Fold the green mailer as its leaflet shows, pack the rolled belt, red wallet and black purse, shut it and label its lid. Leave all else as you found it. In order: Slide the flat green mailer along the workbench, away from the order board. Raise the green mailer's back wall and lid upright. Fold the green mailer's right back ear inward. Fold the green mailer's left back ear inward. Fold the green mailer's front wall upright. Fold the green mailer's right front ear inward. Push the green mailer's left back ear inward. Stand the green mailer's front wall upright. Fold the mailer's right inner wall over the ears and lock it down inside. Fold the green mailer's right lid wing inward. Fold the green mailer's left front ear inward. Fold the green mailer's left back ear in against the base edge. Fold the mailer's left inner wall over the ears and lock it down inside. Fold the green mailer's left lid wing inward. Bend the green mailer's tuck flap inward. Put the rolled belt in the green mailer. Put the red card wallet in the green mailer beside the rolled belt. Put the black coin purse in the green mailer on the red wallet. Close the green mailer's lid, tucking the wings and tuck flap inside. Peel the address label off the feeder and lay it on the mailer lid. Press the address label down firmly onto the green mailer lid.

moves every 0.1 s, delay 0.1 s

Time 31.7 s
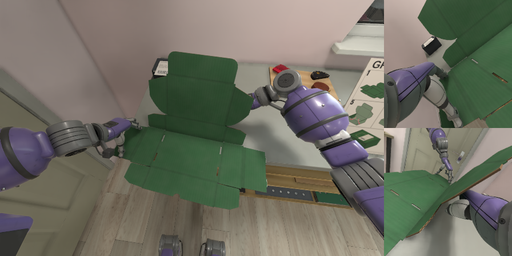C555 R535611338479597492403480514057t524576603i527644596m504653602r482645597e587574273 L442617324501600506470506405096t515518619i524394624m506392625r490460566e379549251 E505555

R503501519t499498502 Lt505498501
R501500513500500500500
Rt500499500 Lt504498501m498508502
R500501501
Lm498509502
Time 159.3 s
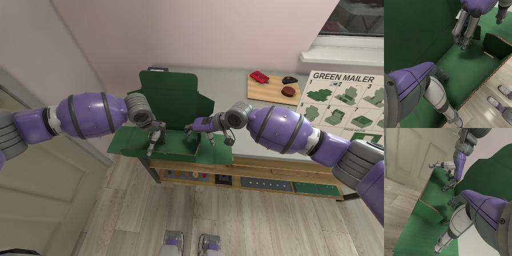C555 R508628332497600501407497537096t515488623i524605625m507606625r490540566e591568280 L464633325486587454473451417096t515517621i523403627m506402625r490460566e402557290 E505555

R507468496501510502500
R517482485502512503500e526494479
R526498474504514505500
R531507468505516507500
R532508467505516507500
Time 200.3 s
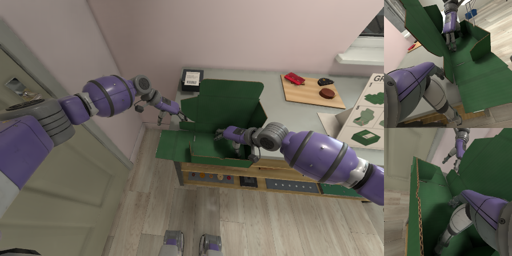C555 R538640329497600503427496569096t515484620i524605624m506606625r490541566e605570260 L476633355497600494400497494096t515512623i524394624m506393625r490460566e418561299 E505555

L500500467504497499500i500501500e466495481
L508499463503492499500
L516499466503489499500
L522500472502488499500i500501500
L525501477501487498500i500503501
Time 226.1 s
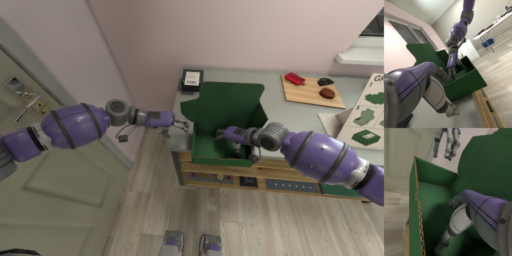C555 R539640329497600503428496569096t514483620i524605624m506606625r490541566e606569259 L481620336551586509415551488070t515496624i524411625m506411625r490460566e397565277 E505555

L474505524502492484500
L480505533501494488500
L490504542501496492500
Rm501491502 L500502547
L513501537
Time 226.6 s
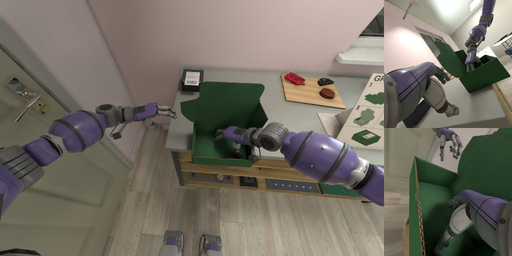C555 R539640329497600503428496569096t514483620i524605624m506606625r490541566e606569259 L474621354566574516428568483070t515496624i524411625m506411625r490460566e408573281 E505555

L528500519
Rm500492502 L532501500
L525501486
L513501478500498500500
L503501473500497499500
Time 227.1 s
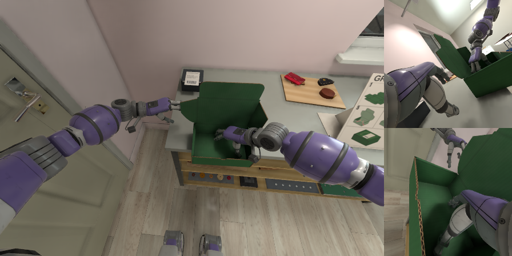C555 R539640329497600503428496569096t514483620i524605624m506606625r490541566e605569259 L486621354565574517428567482070t515496624i524411625m506411625r490460566e411575282 E505555

L499501470500495498500
L501501470500494498500
L507499471500493499500
Rm500492503 L513495473501492499500
Rt501500501 L518491477500492500500
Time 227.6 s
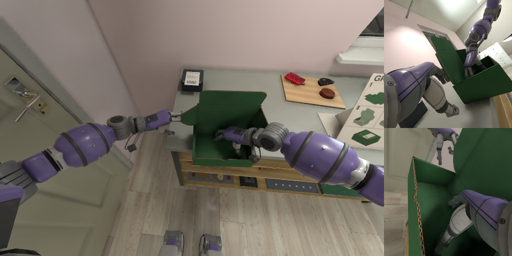C555 R539640328497600503427496569096t514483620i524605624m508604625r490541566e606569259 L488621339564573525432568473068t515496624i522413626m506411625r490460566e401576268 E505555

Rt501501501m498495503 L522488482499492501500i502497500
Rt501503502m498496502 L525487488499491502500i503495500
R503510497t501505502m498497502 L526488493499491502500
Rt501505503 L525491497499491502500i503493499
Rt501506502m498497502 L523495501499492502500
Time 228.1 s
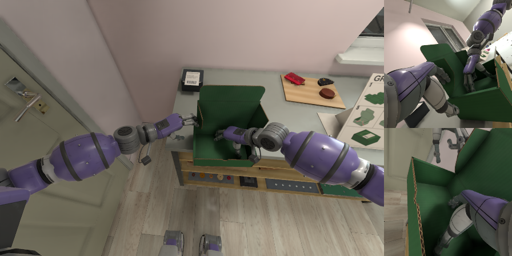C555 R539639328497600503427496568096t515485621i524605624m507604626r490541566e606569259 L499615333556576534436565460069t515496624i524412626m506412625r490460566e399574267 E505555

Rm498498502 L517498504500494501500i502494499m500499500
Rt501505501m497498501 L509499503500497501500i501497500m500498500
L497500501499500502500i500498500
Rt501503501m497498501 L485500499497501504500i499500500m500497500
Rt501500500 L477503499497501504500
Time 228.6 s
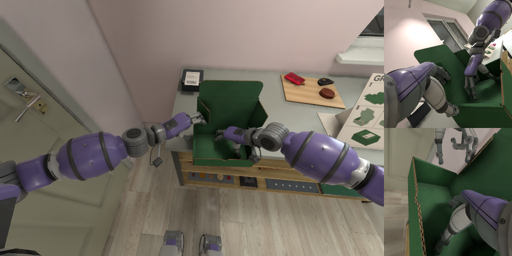C555 R539640328498600503427496568096t515487621i524605624m507605625r490541566e606569260 L501614333551578535436562456071t515496624i526408625m506410625r490460566e398571271 E505555

Rt501497499 L475507502498502503500i498501500m501500500
Rm497498502 L479510505m500501500
L482511507499501501500
Rm497499502 L484510510499501501500i500501500
L484509513i500502500
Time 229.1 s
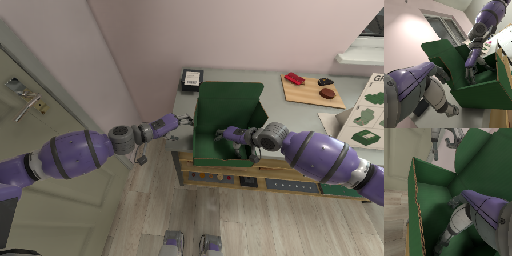C555 R538640328497600503427496568096t515485621i524605624m506605625r490541566e606569260 L489618335550581532433559456071t515496624i524409625m506411625r490460566e394569268 E505555

Rm498500501 L484507515
L483505516
L483498511499498501500
Rm498501501 L485489498499494502500
L488483488498491503500
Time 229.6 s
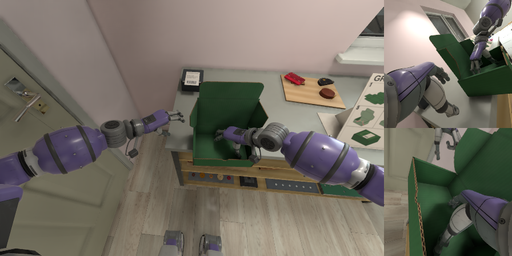C555 R538640328497600503427496568096t515484621i524605624m506605625r490541566e606569259 L481618340547582533433558453070t515496624i524411625m506411625r490460566e391566266 E505555

Rt500499500 L489483485498491503500
L491487490498493502500
L496494495
Rm497501502
hold
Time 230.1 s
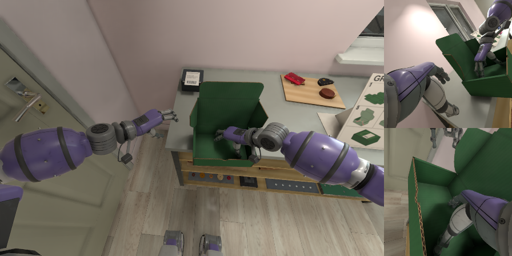C555 R539640328497600503427496568096t515484621i524605624m506605625r490541566e606569260 L477612335542584535437555445070t515496624i524411625m506411625r490460566e386559264 E505555

Rt499500500m497502502
Rm497502501
L500501502
L500501503
Rm498502501
hold
Rm498503501
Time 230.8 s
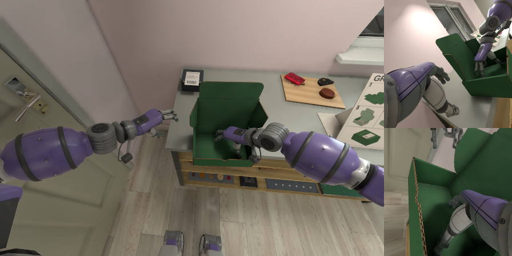C555 R539640328497600503427496568096t514484621i524605624m506606626r490541566e606569259 L477612335542584535437555445070t515496624i524411625m506411625r490460566e386559264 E505555

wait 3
Le501503498
Rt500500499m498503500
Le501505496
hold
Rt500499500m498503501 Le502506495
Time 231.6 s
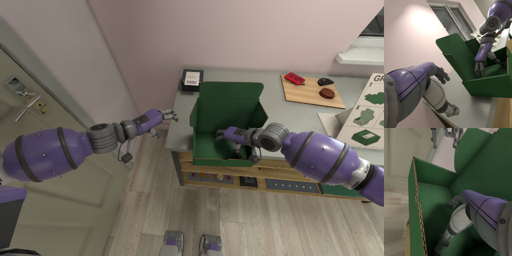C555 R539640328497600503427496568096t514485620i524605624m506606625r490541566e606569259 L477612335542584535437555445070t515496624i524411625m506411625r490460566e387560262 E505555

hold
Le502506495
hold
Le502507495
hold
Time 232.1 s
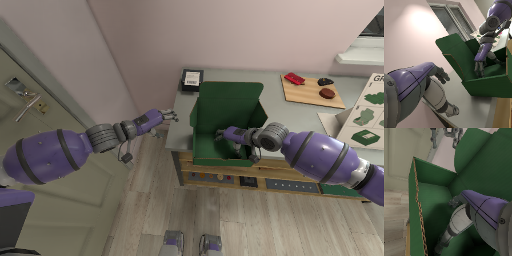C555 R539640328498600503427496568096t515484621i524605624m506607625r490541566e606569259 L477612336542584536437555445070t515496624i524411625m506411625r490460566e387563260 E505555

Le503508494
Rt501499500
hold
hold
Rt501500500 L499489499501502499500
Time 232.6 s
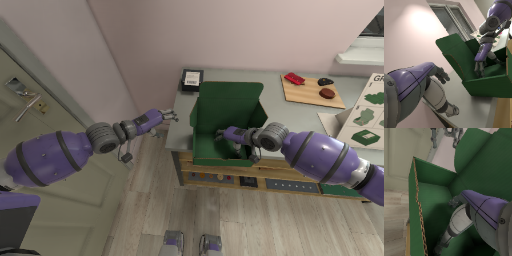C555 R539640328498600503427496568096t515484621i524605624m506607625r490541566e606569260 L477612335542584536437555445070t515496624i524411625m506411625r490460566e388565259 E505555

L499476497502504498500
L498466495502506498500
L498461494502508497500
L502459497502508497500
L507461499501506497500
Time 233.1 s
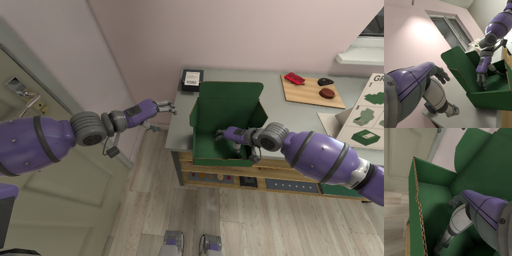C555 R539640328498600503427496568096t515484621i524605624m506607625r490541566e606569260 L477594333549580534434560455070t515496624i524411625m506411625r490460566e381547264 E505555

Rm498502502 L516464502501506497500
Rt500500499 L528468508500506498500
L538470513500506500500
L542472514500505501500e519495537
Rt500502502m498502501 L537476513500504500500e519494533
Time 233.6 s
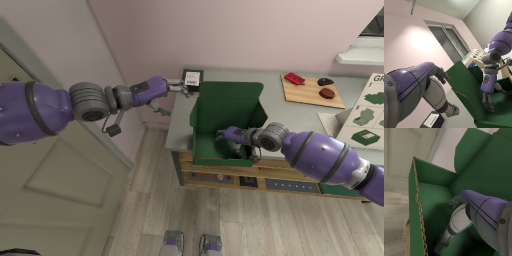C555 R539640328497600503427496568096t515484620i524605624m506607626r490541566e606569259 L492577336554579529430561462070t515496624i524411625m506411625r490460566e386539278 E505555

Rt500503503 L528480511500503499500e516494525
L519487508500503500500e512496517
Rt500504502 L509494505e505498508
Rt501505502m498500500 Le501500502
Rt501506502
